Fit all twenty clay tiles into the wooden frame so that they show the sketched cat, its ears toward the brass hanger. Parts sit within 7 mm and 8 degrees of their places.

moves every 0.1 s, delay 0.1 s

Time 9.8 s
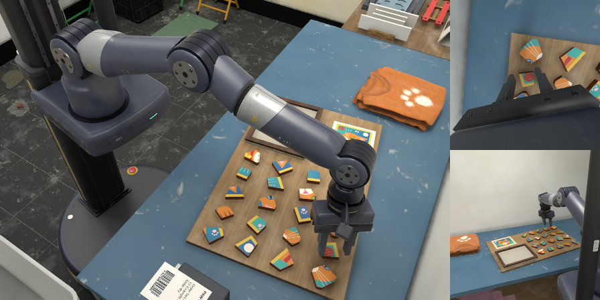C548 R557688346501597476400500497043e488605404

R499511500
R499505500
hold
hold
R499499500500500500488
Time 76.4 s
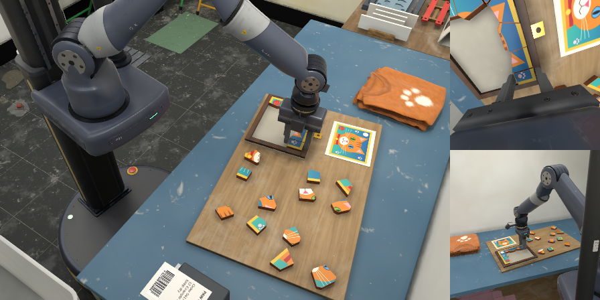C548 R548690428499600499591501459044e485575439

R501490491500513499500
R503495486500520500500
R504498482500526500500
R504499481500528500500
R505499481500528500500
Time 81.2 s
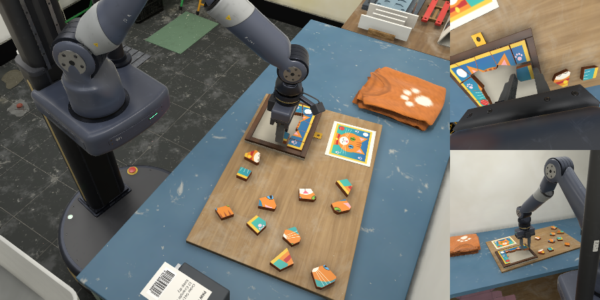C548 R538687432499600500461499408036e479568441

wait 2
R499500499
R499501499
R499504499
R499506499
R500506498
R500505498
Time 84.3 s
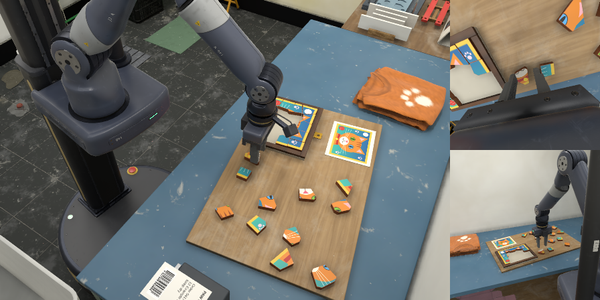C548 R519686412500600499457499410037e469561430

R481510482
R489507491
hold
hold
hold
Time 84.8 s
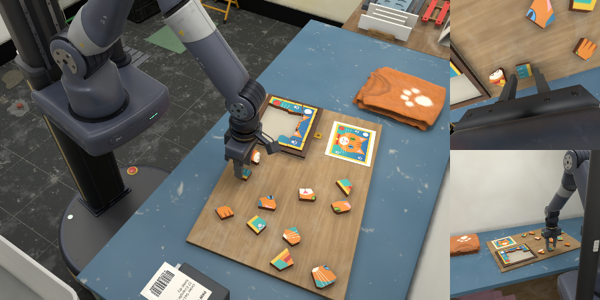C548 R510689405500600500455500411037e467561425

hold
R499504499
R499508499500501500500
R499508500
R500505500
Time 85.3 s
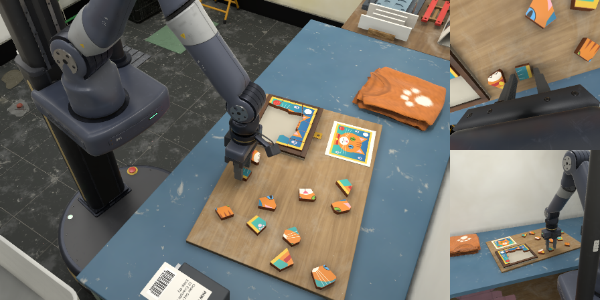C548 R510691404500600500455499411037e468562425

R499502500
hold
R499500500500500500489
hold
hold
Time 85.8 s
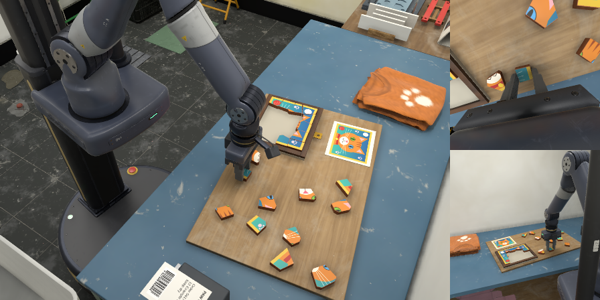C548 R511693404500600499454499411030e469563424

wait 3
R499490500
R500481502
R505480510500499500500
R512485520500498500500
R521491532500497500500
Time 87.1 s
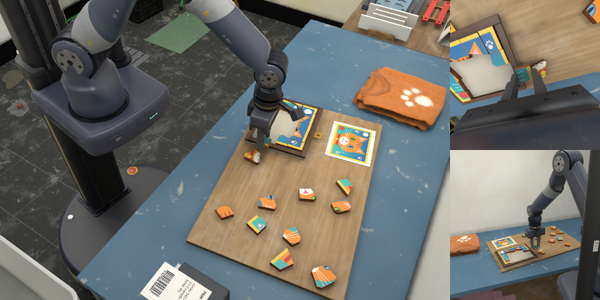C548 R526685427499600499461499408030e473562438

R508505513500499499500
R502501504
hold
hold
hold
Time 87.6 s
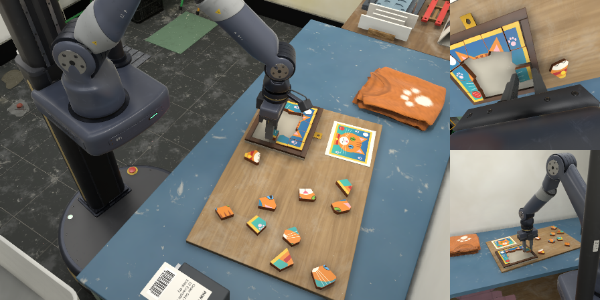C548 R531687434499600499462499407030e476564442

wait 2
R499500499
R499502499
R499504499
R499506499
R499506498
R499505498
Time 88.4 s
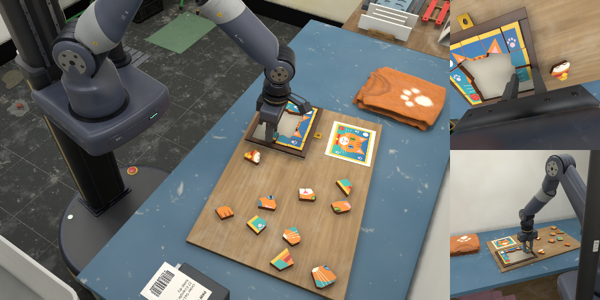C548 R531689434500600499462499407030e477565442

R499503499
R499502499
hold
hold
R499499500500500500510
R499499500500500500504
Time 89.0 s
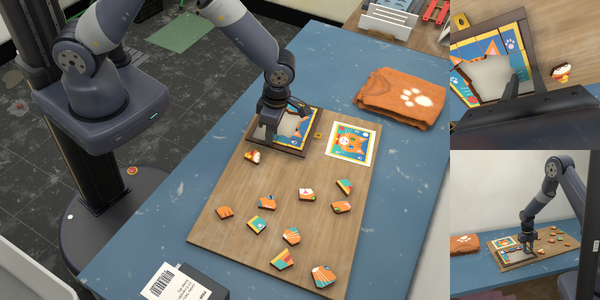C548 R531691434500600499463499407030e478566441

hold
hold
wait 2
R499495499
R498490498500500500510
R496488489500502500500
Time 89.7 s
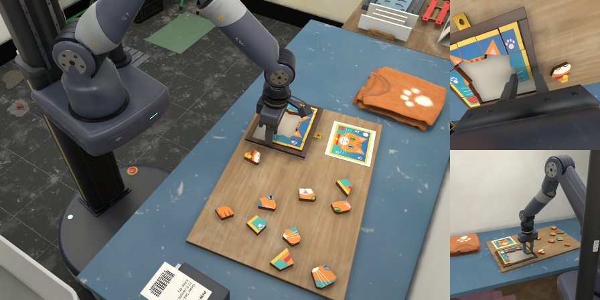C548 R531691434499600499463499407034e478566441

R494490477500505500500
R493494463500507500500
R491498453500509500500
R490500449500510500500
R490499448500510500500
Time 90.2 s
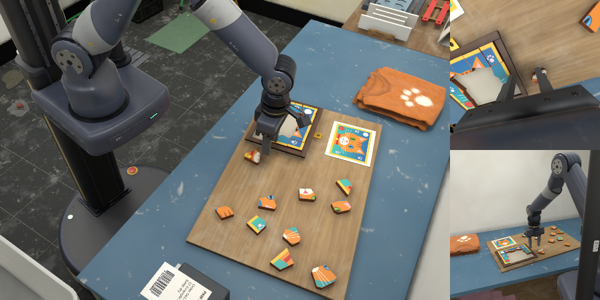C548 R528686419499600499453499412044e474564434

R490499448500510500500
R490500449500510500500
R490499449499511500500
R490499449499511500500
R490499448500510500500
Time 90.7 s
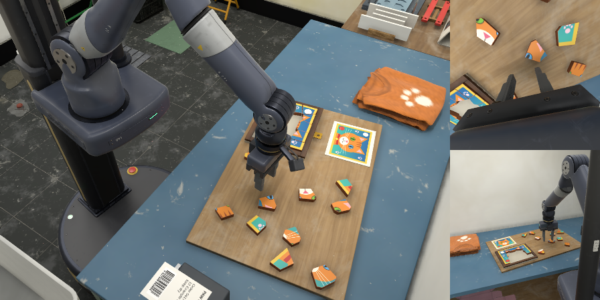C548 R524686393499600500439500421044e472567419

R490500450500509500500
R492505460499508500500
R494510472499506499500
R497507486
hold
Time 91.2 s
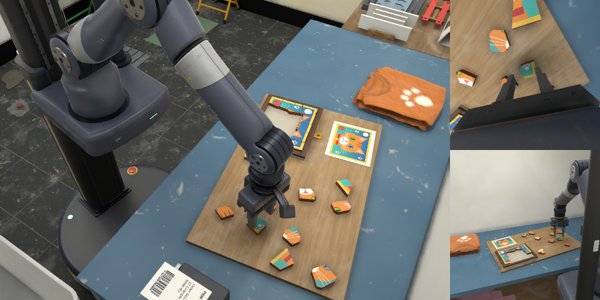C548 R520688368499600500426499433044e470574406

hold
R499499501
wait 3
R499500501
hold
hold
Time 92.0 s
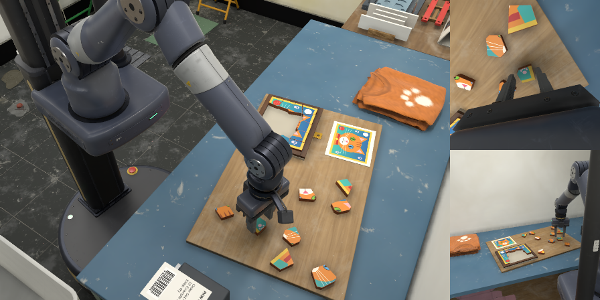C548 R519689366500600500425500434044e470574405

hold
R499503500500501500500
R499506500
R499507500
R499505501
R499503501
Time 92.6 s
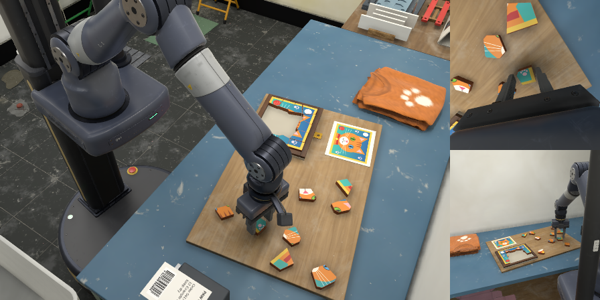C548 R519692366500600500424500435044e471576405

hold
hold
R499499500500500500489
hold
hold
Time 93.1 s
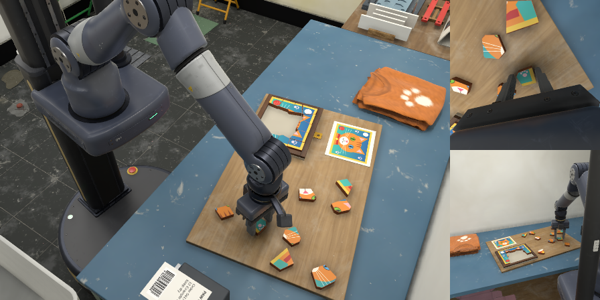C548 R519693366499600500424499434039e471576405

hold
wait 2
R499490500
R499481502
R500480512500498500500
R502484525500495500500
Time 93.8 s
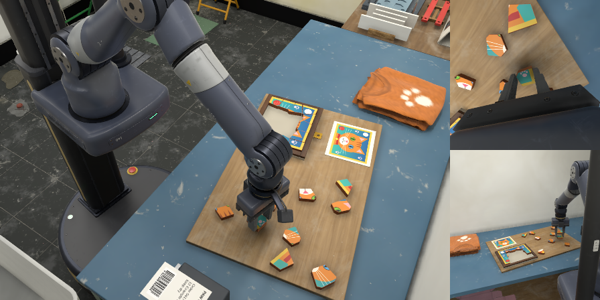C548 R519688367500600500425499434036e470574406

R503491539500493500500
R504496549500491500500
R504499553500490500500
R504499555500490500500
R503500555501491500500
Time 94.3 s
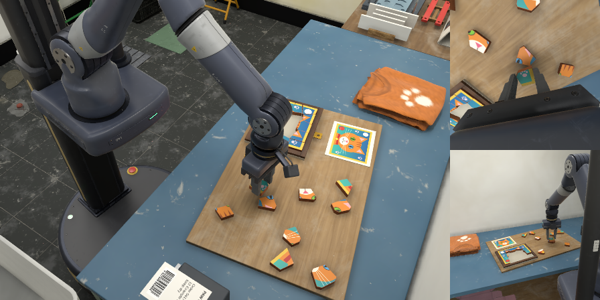C548 R522685391499600499436499423036e470566418

R503500554501490500500
R504499554501490500500
R504499554501490500500
R504499555500490500500
R504500552500491500500
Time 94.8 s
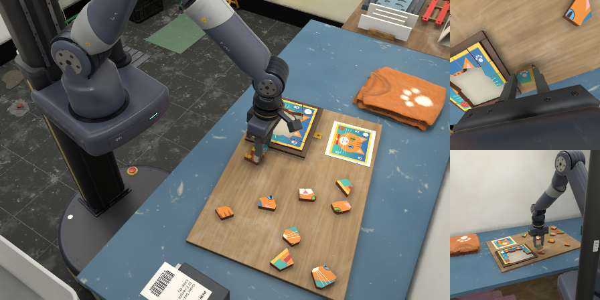C548 R524685421499600499451499413036e471562433

R502503542501493500500
R502506530501495500500
R500505515501497500500
hold
R499499499
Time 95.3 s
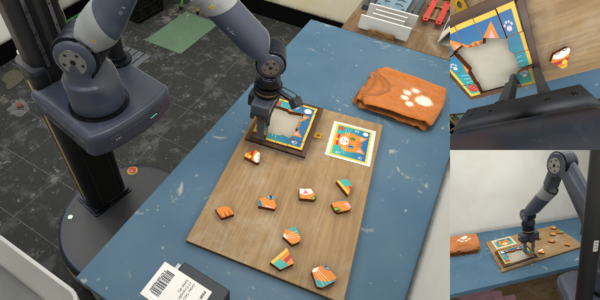C548 R525687438499600500461499408036e474562444

hold
hold
R499499500
hold
hold
hold
hold
hold
hold
R499499499
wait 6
R498501499
R498502499
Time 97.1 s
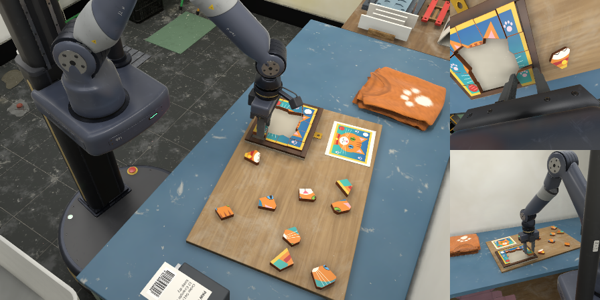C548 R525687438499600500461499408036e474562444

R498504499
R498505500
R498506499
R498506499
R498504499
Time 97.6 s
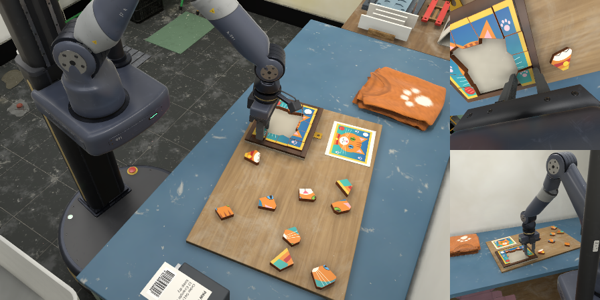C548 R525690437499600500461499408036e475563443

R498501499
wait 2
R499500500
hold
R499500500500500500510
R499500500500500500504
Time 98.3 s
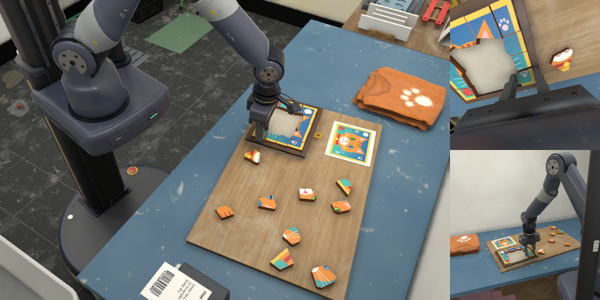C548 R525691437499600500461499408037e476564443

hold
hold
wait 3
R499494499
R499490498500499499503
R499489489500496499500
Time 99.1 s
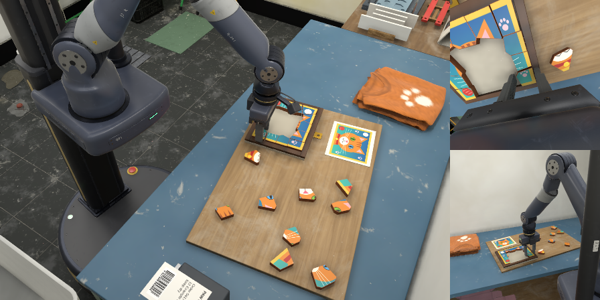C548 R525691437499600500461499408040e475563443

R501490477500492500500
R503493462500487500500
R503498452500484500500
R503500448500483500500
R504499448499482500500
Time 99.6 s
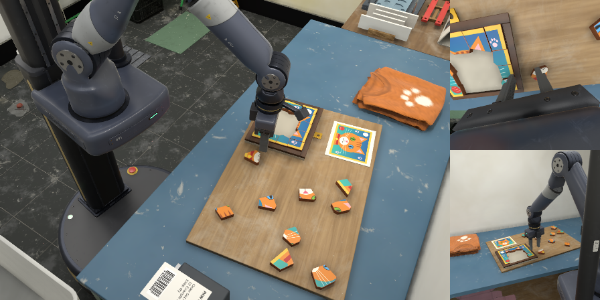C548 R526686422499600500478500402043e473563435

R504499447499481500500
R503500449499482500500
R503500447500482500500
R503499448500482500500
R503499449499482500500
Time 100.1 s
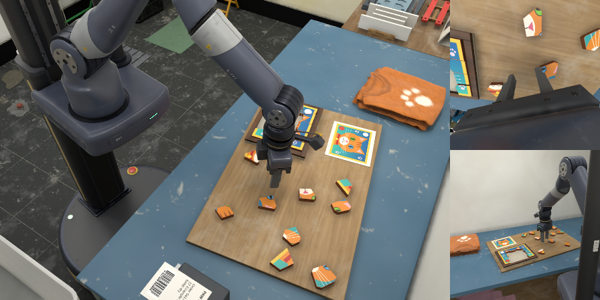C548 R529686393499600500513500401043e474569420

R504499448499482499500
R504499447499482499500
R503499448499482500500
R503500448499482500500
R503501450500483500500
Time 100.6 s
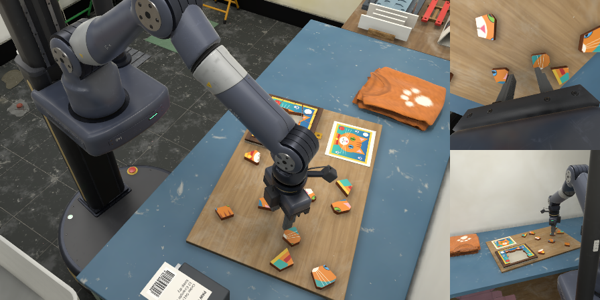C548 R531686365499600500545500411043e475580406

R502505460500486500500
R502509472499490500500
R501507485499495500500
hold
hold
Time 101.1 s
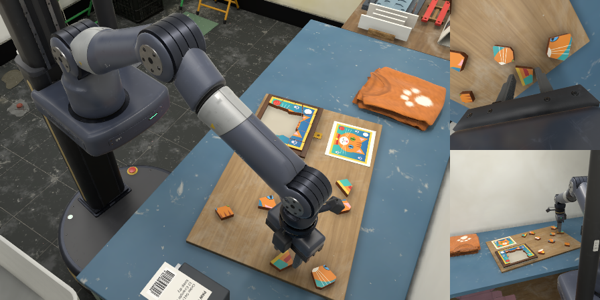C548 R533689346499600500564501423043e476593396

hold
hold
hold
R499499501
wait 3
R500503500
R500507500500499499500
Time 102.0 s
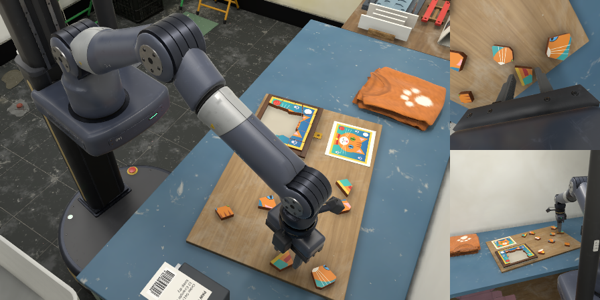C548 R533689346499600500564501423043e476593396

R500508501
R499505501500500500500
R499502500
hold
hold
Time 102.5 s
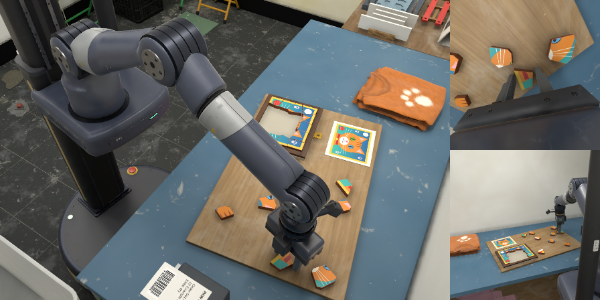C548 R533692346499600500565500424043e477595395

R499499500500500500488
hold
hold
hold
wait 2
R499490501
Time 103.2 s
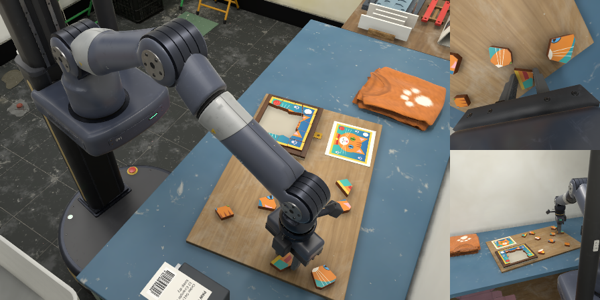C548 R533693346499600500565500424035e477595395

R499482503
R499480512500498500500
R498485523500497500500
R498490537500495500500
R498496548500494500500
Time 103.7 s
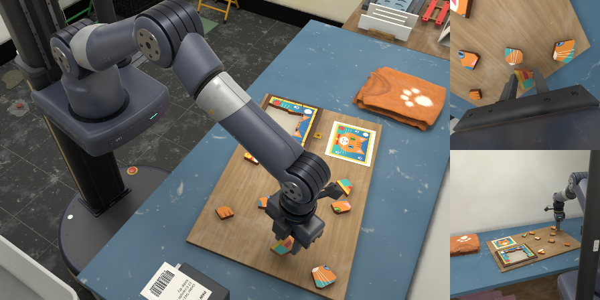C548 R533685353499600499567500426035e475588399

R497499552500493500500
R497499552500493500500
R497499552501493500500
R497499553501493500500
R497499553500494500500
